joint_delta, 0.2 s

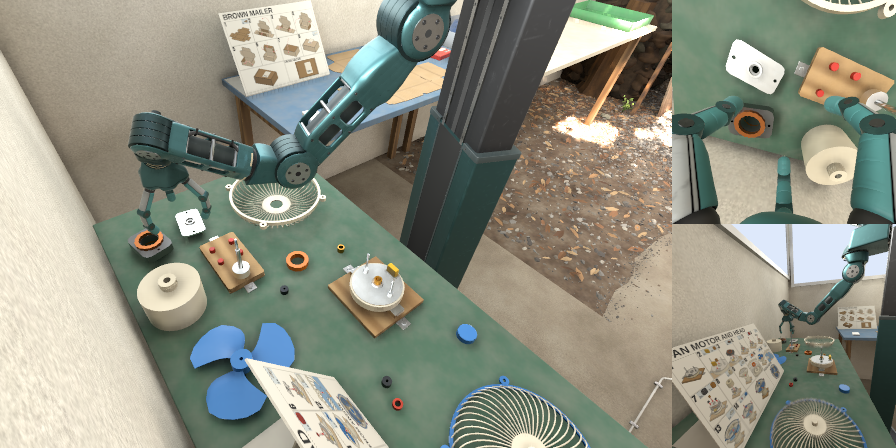R joints -7 37 83 -42 -108 -116, 572 -7 900, 0 0 -100, -26 97 1, 106, tips 0 -61 152, 53 30 153, -53 30 152. Torso joints 646. Base. Camera 403 676 1479, -21 -69 -69, -97 24 5

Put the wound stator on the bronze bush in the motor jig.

R500503502499497497501t500500500i500500500m500500500 T475 B500500500
